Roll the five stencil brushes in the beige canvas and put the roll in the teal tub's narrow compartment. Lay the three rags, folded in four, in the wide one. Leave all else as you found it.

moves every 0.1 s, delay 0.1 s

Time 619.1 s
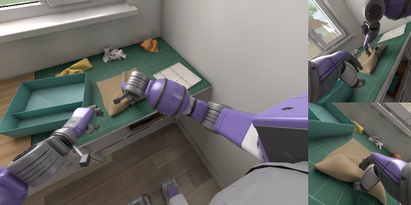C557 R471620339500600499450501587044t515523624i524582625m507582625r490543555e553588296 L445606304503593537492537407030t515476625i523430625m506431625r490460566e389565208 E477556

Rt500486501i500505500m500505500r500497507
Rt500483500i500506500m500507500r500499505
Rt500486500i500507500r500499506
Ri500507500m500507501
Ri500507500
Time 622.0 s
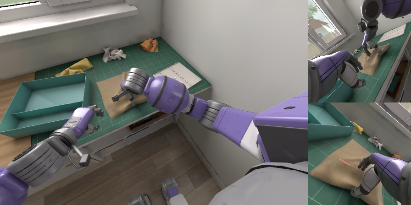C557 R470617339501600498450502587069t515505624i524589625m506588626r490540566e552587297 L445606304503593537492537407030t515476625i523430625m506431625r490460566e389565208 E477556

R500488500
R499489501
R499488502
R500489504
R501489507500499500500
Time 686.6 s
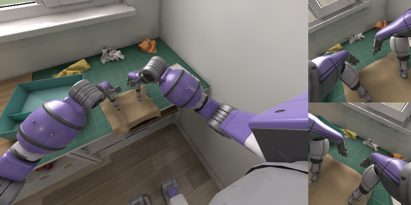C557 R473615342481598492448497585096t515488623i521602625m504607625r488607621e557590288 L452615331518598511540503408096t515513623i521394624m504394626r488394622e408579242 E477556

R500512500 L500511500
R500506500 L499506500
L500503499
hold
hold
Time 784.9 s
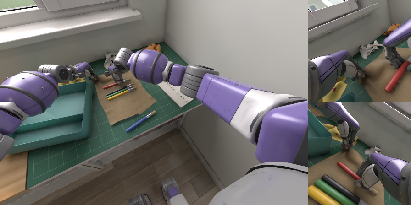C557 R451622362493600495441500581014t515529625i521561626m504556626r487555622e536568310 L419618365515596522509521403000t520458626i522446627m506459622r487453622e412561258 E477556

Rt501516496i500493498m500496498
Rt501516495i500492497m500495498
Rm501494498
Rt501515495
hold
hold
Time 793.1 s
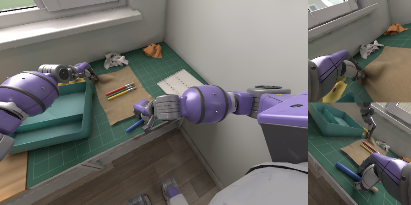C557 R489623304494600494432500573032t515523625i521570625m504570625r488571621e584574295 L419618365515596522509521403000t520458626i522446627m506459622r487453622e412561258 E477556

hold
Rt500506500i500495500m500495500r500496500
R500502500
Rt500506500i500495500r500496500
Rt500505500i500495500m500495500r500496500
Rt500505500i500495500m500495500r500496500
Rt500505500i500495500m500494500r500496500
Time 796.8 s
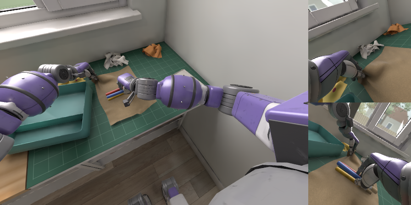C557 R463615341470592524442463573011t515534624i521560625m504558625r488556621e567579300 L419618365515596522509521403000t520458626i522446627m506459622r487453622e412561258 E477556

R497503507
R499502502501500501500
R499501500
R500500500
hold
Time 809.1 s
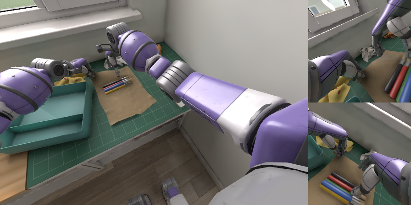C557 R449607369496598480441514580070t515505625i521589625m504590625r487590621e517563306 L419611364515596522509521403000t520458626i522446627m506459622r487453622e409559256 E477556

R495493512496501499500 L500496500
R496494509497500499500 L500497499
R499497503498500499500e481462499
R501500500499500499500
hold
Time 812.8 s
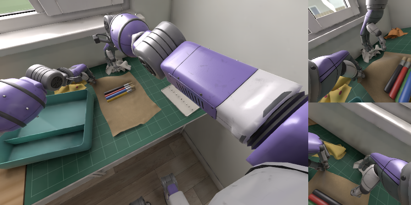C556 R441600377498596473442521579070t515505625i521589625m504590625r487590621e499537312 L418605355515596522509521403000t520458626i522446627m506459622r487453622e394557248 E477556

hold
R499503498t500501500i500498500m500498500r500497500e505512500
R499507494500499500500t500507500i500492500m500492500r500492500e510523500
R498513490500498499500t500511500i500488500m500488500r500488500e512528499
R497515488501497499500t500511500i500488500m500488500r500488500e511526498 L500500500
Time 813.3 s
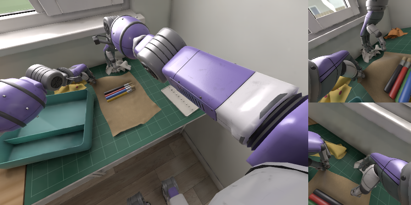C556 R440602376499596473442521579065t515506625i521587625m504587625r487587621e501542312 L418605355515596522509521403000t520458626i522446627m506459622r487453622e395557248 E477556

R497518486t500509500i500495500m500495500r500495500e509522499
R497515488500498499500t500503500i500496500m500496500r500497500e506513498
R499516490t500503500e501507499
R500517493499499498500t500503499i500496500e499502499
R501513494499500498500t500501500i500499500e500501499
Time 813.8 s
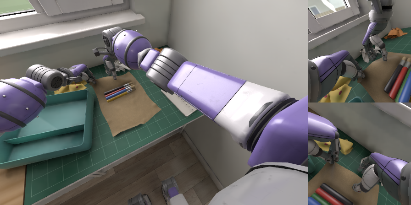C556 R439610369502597474439522576042t515518625i521575625m504575625r487576622e505551311 L418605355515596522509521403000t520458626i522446627m506459622r487453622e394557248 E477556

R502511493499500498500e502505500
R503506492499500498500i500501500e508509500
R505504491
R506502493500499498500
R508500496
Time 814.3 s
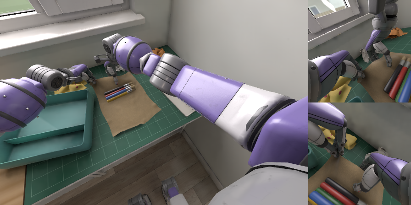C556 R440615365505596472440525576040t515519625i521574625m504574625r487576622e508555311 L418605355515596522509521403000t520458626i522446627m506459622r487453622e395557248 E477556

R509500500
R510500504500499499500
R510500506
R511500508500498500500
R511500508500498500500
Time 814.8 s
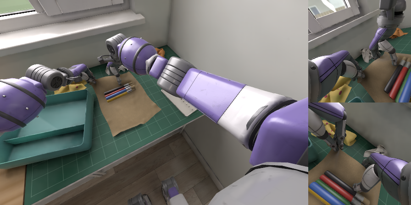C556 R445615366508596473439526575040t515519625i521574625m504574625r487576622e512557312 L418605355515596522509521403000t520458626i522446627m506459622r487453622e394557248 E477556

R511500508
R511500508500499499500
R511499509500498499500
R510499509
R511500509500499500500
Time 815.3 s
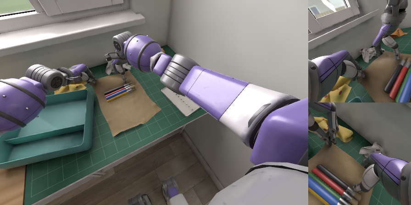C556 R451615370509596473437526573040t515519625i521574625m504574625r487576622e515556313 L418605355515596522509521403000t520458626i522446627m506459622r487453622e394557248 E477556

R510500508500499500500
R509500508501498500500
R507499507
R506500505500499500500
R504500503
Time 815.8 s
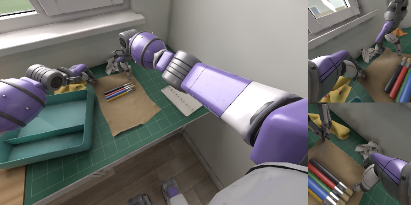C556 R456615374510596474435526572040t515519625i521574625m504574625r487576622e516555314 L418605355515596522509521403000t520458626i522446627m506459622r487453622e394557248 E477556

R501500501
hold
hold
hold
R499500501t500504500i500497500m500498500r500497500
R499501502501501501500t500506500i500495500m500495500r500495500
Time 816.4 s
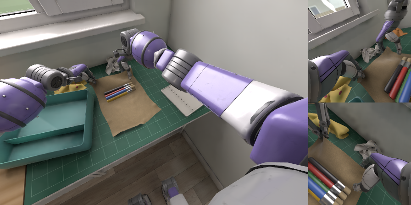C556 R457615375510596474435526571040t515519625i521574625m504574625r487575622e516554315 L418605355515596522509521403000t520458626i522446627m506459622r487453622e394557248 E477556

R498501502i500495500r500495500
R499502501t500505500i500495500m500495500r500495500
R498500502501500501500t500505500i500495500m500495500r500495500
R498501502501501501500t500505500i500495500m500495500r500495500
R498501502t500505500i500495500m500495500r500495500
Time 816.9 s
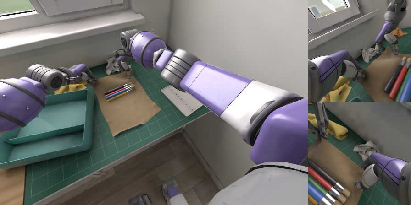C556 R456615376508597475435524572024t515527625i521566625m504567625r487567622e515554315 L418605355515596522509521403000t520458626i522446627m506459622r487453622e394557248 E477556

R498501502501501501500t500505500i500495500m500495500r500495500
R498501502t500505500i500495500m500495500r500495500
R499501502t500505500i500494500m500495500r500495500
R498500502501501501500t499505500i500494500m500495500r500495500
R498501502t499505500i500494500m500495500r500495500
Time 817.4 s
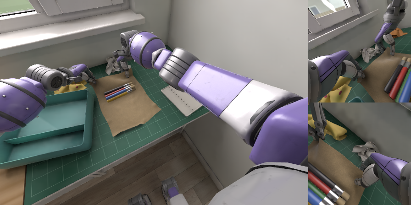C556 R455615377507597476436522573009t516535625i521558626m504559625r487560622e513553314 L418605355515596522509521403000t520458626i522446627m506459622r487453622e394557248 E477556

R499502502t500505500i500494500m500495500r500495500
R498501502501500501500t500506500i500494500m500495500r500495500
Rt500506500i500493499m500495500r500495500
Rt500508499m500495500r500494500
Rt500504498m500494499r500494500
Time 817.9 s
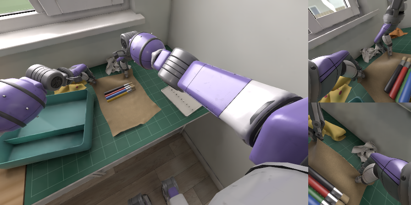C556 R454616378505597478436521574000t515539626i522552626m504553626r487552622e513553314 L418605355515596522509521403000t520458626i522446627m506459622r487453622e395557248 E477556

Rt501512496i498493498m500497498
Rt503525490i497486494m501494496
Rt505536482i497479490m501491494
Rt506539480i498478489m501490494
Rt506538481
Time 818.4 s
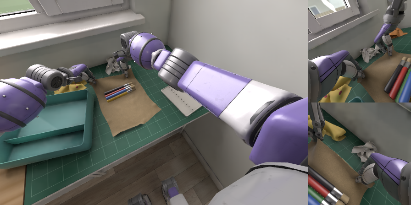C556 R454616378505597478436520574000t514540625i520551626m504551626r487547622e513553314 L418605355515596522509521403000t520458626i522446627m506459622r487453622e394557248 E477556

R500500500
Ri497479490
R500497499501501501500 L501500499500499500500
R502494497503501502500 L502500498500498500500
R505491495505501504500 L503500496500496500500
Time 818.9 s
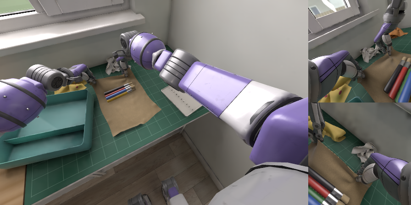C556 R454615378504598478437519575000t514542625i521550626m504552626r487547622e514554314 L418605355515596522510521403000t520458626i522446627m506459622r487453622e395557248 E477556

R506488492506501505500 L504499495500495500500
R507487490507501506500 L505499493500495500500
R507487490507501506500 L506498492500495500500
R507489489507501506500 L506496490501495501500
R507490488507501507500e531513494 L507495489502495501500
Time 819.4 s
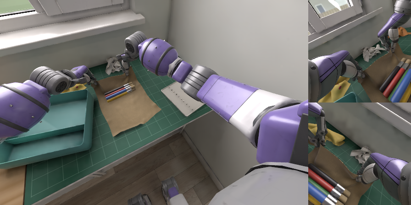C556 R457609374495599491437504578000t514542625i521550626m504552626r487547622e531565313 L421604352513596524519521404000t520458626i522446627m506459622r487453622e394560246 E477556

R508491487507501507500 L508496487501496501500
R508492487508501506500 L509495487502496502500
R508495488507500506500 L509498486502496502500
R508497488507500506500 L509500485503497502500
R508500488507500506500 L508502485504497502500
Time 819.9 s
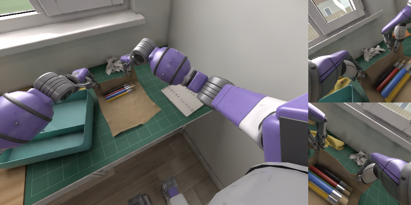C556 R461605368484599504438487578000t514542625i521550626m504552625r487547622e546572309 L425603345508596528525525407000t520458626i522446627m506459622r487453622e394563241 E477556

R507501487507500506500 L508502486504497502500
R507502488507500506500 L509503486504497502500
R507502489507500505500 L509504486504497502500e501509489
R507504489506500505500 L508506486504497501500e501509489
R507505489506500504500 L507508487504498501500e503509489
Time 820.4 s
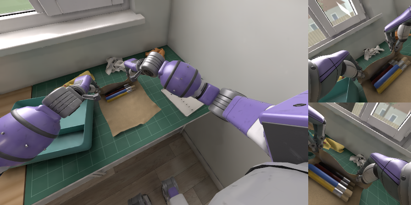C556 R464606362474595517441471575000t514542625i521550626m504551625r487547622e556578302 L429604338503593536529534410000t520458626i522446627m506459622r487453622e394568235 E477556

R506507490505500504500 L507510489504498502500e504510489
R505507490505500504500 L507511489504498502500
R506509490504500504500 L508512489504499501500
R505507490504500504500 L507510489504499501500
R505507492503500503500 L505509491504499501500
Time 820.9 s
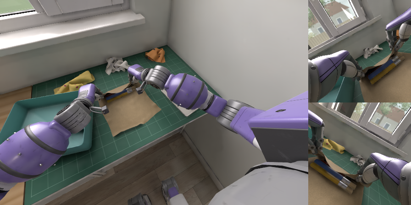C556 R467609357467591525443460572000t514542625i521550626m504551625r487547622e562583294 L432609332500590543531541414000t520454625i523442628m505461621r487453622e396574229 E477556

R503504495503500502500 L504506494503499501500
R502503498 L502504497
R500501499
hold
hold
Rt506534482r500501500 Lt500465481i496529487m500501499
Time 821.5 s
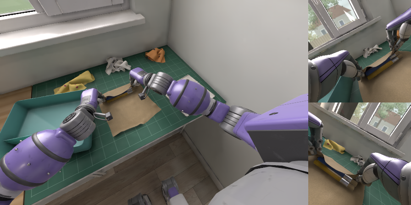C556 R468611355465589528444456571000t514542625i521550626m504551625r487547622e565585290 L434611330498589546531544416000t520454625i523442628m505461621r487453622e398577225 E477556

Rt504523489i499489495m500497497r500506501 Lt498477489i497520492m499494501r499494501
Rt502499498i500507500m500510500r500515501 L500500499t496504498i499501497m499481504r499484501
Rt501481500i500520500m500517500r499523500 Lt495522500i500489498m499471505r500477500
Rt502478500i499519500m500515500r500518499 Lt496523500i500486499m499474504r500481500
Rt501479500i500517499m500513500r501510499 Lt497524500i499486499m499483501r501489499
Rt501483500i500507499m500506500r501505500 Lt499511500i499494499
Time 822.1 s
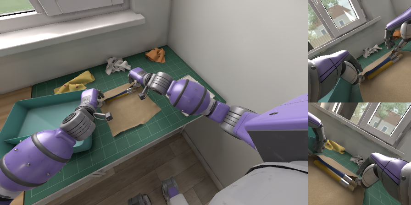C556 R468610356465589528444456570018t515533623i521566626m504566625r487568622e565585290 L434611330498589546531544416020t516469624i522433626m504434625r487432622e398577225 E477556

Rt500496500i500502500 Lt500504500i500499499m500498500
Rt500501501 Li500501500
Rt500503501
R500500499
R501500499t500502500 L501500499
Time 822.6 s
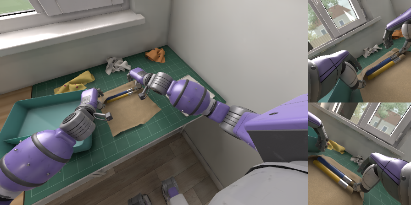C556 R468611355465589528444456571037t515520624i521572625m504572625r487573622e565586290 L434611330498589546531544416036t515479624i521428625m504428625r487428622e398577225 E477556

R501499499
R502497497 L502498497
R503496494 L504495495
R505494492 L505493494
R506493491 L507492493
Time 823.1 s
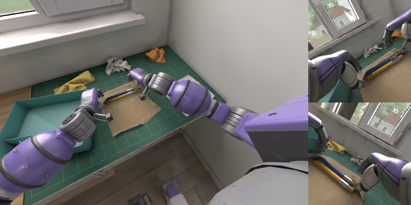C556 R469610354465589528444456570035t515522624i521572625m504572625r487573622e566586289 L435610329498589546531544416035t515479624i521428625m504428625r487428622e398577225 E477556

R509491487500499501500 L509490490
R512489483 L512489488501499500500
R515486480500499502500 L514486486502498501500
R517486478500500502500e524494490 L516485485e503503500
R517486477500499502500 L516485485501498501500e503503501
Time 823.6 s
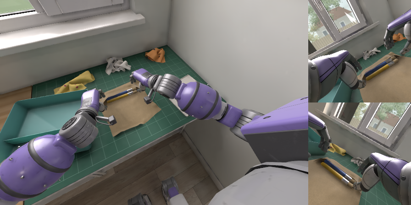C556 R474604346463589528444455570035t515522624i521572625m504572625r487573622e573585285 L440605323497588547532545417035t515479624i521428625m504428625r487428622e399578223 E477556

R516487479500499502500 L514486486501498501500
R510491487 L509492491501499500500
hold
L500500500
hold
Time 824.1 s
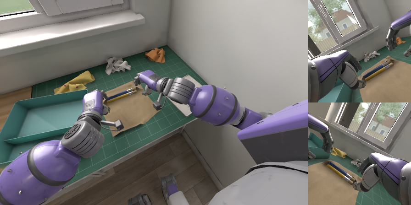C556 R480599338460588527445453569035t515522624i521572625m504572625r487573622e582582282 L445599318495587548534547418035t515479624i521428625m504428625r487428622e400579223 E477556

hold
hold
B495500500
B483499500
B469497500
R502498497501500501500 B461497500
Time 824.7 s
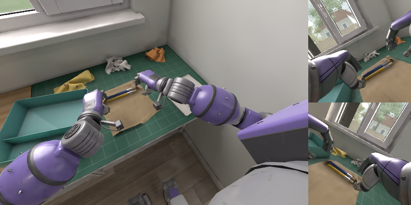C556 R481600337461588527445454570035t515522624i521572625m504572625r487573622e583582280 L446600317496588548534547418035t515479624i521428625m504428625r487428622e401579221 E477556

B465497500
B479498500
hold
hold
hold
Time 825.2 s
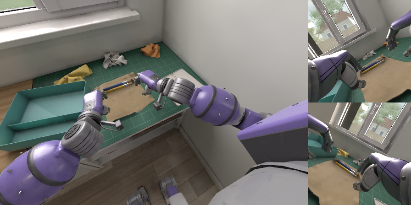C556 R483601336460587528445453569035t515522624i521572625m504572625r487573622e585584280 L448601315495587549534547419035t515479624i521428625m504428625r487428622e403582221 E477556

hold
hold
hold
hold
R502501497 L503503497
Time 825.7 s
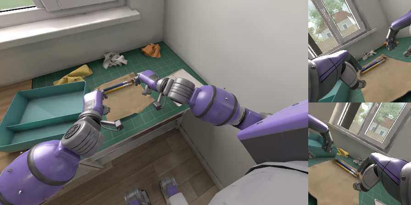C556 R483604341460587528446453570035t515522624i521572625m504572625r487573622e584587283 L448604321496587548533547418035t515479624i521428625m504428625r487428622e402584226 E477556

R504502493 L507506494501499501500
R508504488500500501500 L513510489502499502500
R510506485500499502500 L516513486502498502500
R512507482 L519516484502498502500
R512507481501499502500 L519516484503498502500
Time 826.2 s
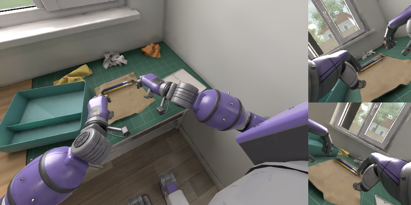C556 R486606336459587528446452569035t515522624i521572625m504572625r487573622e588586278 L452608316493586550533549420035t515479624i521428625m504428625r487428622e406588224 E477556

R511506482 L519516484503498502500e514512492
R511506483500500501500 L518515484502498502500
R508505487500500501500 L514511488502499502500
R506504491 L510508492
R503502495
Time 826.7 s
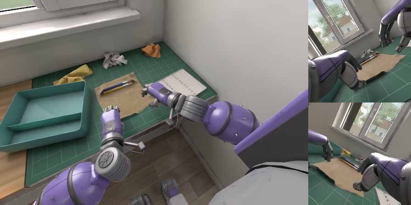C556 R491609328457586528447450568035t515522624i521572625m504572625r487573622e595585269 L461615309489584554534554423035t515479624i521428625m504428625r487428622e413594219 E477556

L501501499500499500500
hold
hold
L497501501497500499500
L495502501493499497500
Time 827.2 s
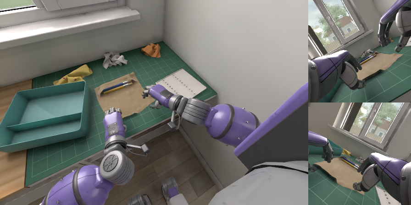C556 R492609326456585528447450568035t515522624i521572625m504572625r487573622e595585267 L462616308488583554534555424035t515479624i521428625m504428625r487428622e415595219 E477556

L492503502489498496500
L490504503487498494500
L488504503485498494500
L489504503485498494500e493493513
L490505503485498494500
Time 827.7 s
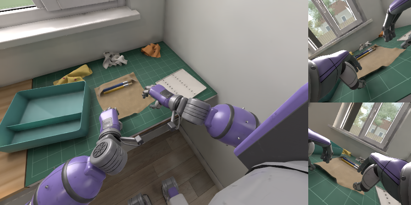C556 R492609326456585528447450568035t515522624i521572625m504572625r487573622e595585267 L458618308494593536540536416035t515479624i521428625m504428625r487428622e413594222 E477556

L490506504485498494500
L493507504486499493500
L496508504488499493500
L498507504490500495500
L498506503492500497500
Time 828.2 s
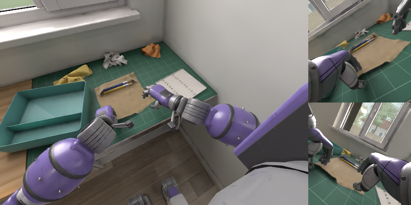C556 R492609326456585528447450568035t515522624i521572625m504572625r487573622e595585267 L454622309504599512545509411035t515479624i521428625m504428625r487428622e411591228 E477556

L499503501496500498500
hold
hold
L499501501t500498500i500502500m500502500r500503500
L499501502t500495500i500504500m500504500r500505500
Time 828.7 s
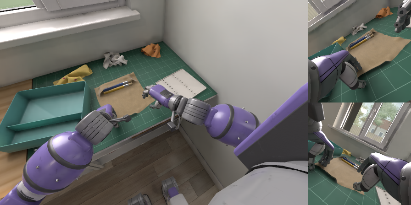C556 R492609326456585528447450568035t515522624i521572625m504572625r487573622e595585267 L454623310508600505545501411035t515479624i521429625m504428625r487428622e411591230 E477556

L498501502i500504500r500505500
L498501502t500496500i500504500m500504500r500505500
L498501503t500496500i500504500m500504500r500505500
L499501503i500504500r500505500
L499501502t500496500i500504500m500503501r500505500
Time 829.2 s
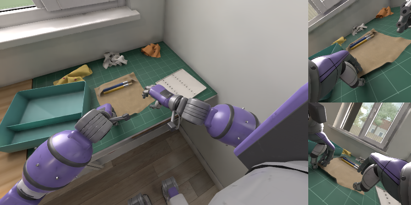C556 R492609326456585528447450568035t515522624i521572625m504572625r487573622e595585267 L453624311508600505545501411023t515472624i521435625m504434624r487436622e411591230 E477556

L499501502t500496500i500504500m500503501r500505500
L499501503t500496500i500504500m500503501r500505500
L499501503t500496500i500505500m500504501r500505500
L499501502t500496500i500505500m500503501r500505500
L499501502t500496500i500505500m500504501r500505500
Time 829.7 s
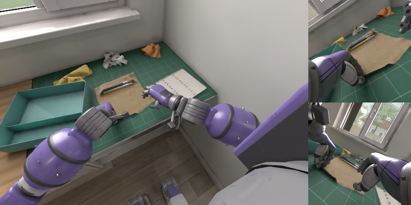C556 R492609326456585528447450568035t515522624i521572625m504572625r487573622e595585267 L453623312508600505545501411011t515467624i521441625m504441625r487443622e411591231 E477556

L499501502t500496500i500505500m500504500r500505500
L499501502t500496500i500505500m500504500r500505500
Lt500496500i500505500m500505500r500506500
L500501501t500496500i500505499
Lt500495500i500506498m500505500
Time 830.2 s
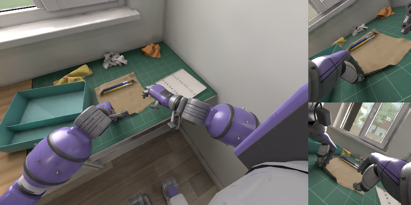C556 R492609326456585528447450568035t515522624i521572625m504572625r487573622e595585267 L452623313508600505545501411000t515462625i521448626m504446625r487452622e411590232 E477556

Lt500493500m499500500
Lt500494499i500503499m500501499
Lt502484494i499509497m500505498
Lt503472487i498517493m501509496
Lt505464481i497522490m501511495
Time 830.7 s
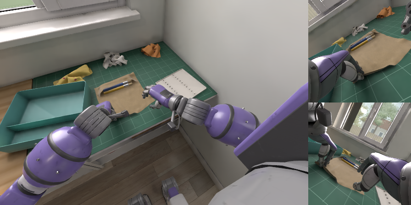C556 R492609326456585528447450568035t515522624i521572625m504572625r487573622e595585267 L452623314508600505545501411000t514460625i521448626m504448625r487453622e411590232 E477556

Lt505466482
Li497522489
hold
hold
hold
hold
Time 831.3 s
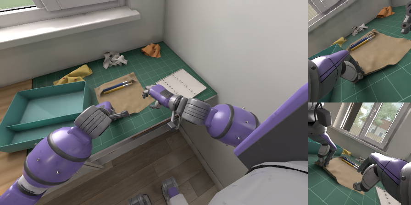C556 R492609326456585528447450568035t515522624i521572625m504572625r487573622e595585267 L452624313508600505545501411000t514457624i523449626m505449625r487453622e411590232 E477556

hold
L500499500502500501500
L500496499504501501500
R499500500 L500492499507502502500i496521490e493497495
R498501499500500501500 L500489499509503503500
R495502497 L500487500510503503500
R493504494501499501500 L500486499510503502500
